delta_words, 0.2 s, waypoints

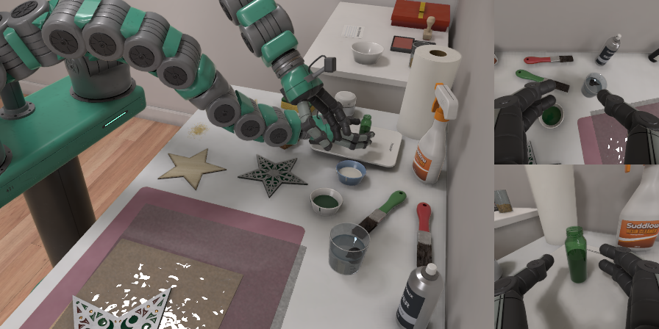R 299 620 966, 96 17 20, 20 2 -98, 60, tips 0 -39 145, 12 38 147, -12 38 147. L 166 466 702, 53 67 -51, -54 -19 -82, 55, tips 0 36 146, 12 -35 147, -12 -36 147. Camera 678, 0 61 80, 100 0 0

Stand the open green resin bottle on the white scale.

R left 54 up 28 near 11 tipnear 2 tipleft 9 open 1t500500500i500501500m500501500 L right 0 tipaway 0 open 1t500500500i500500500m500500500
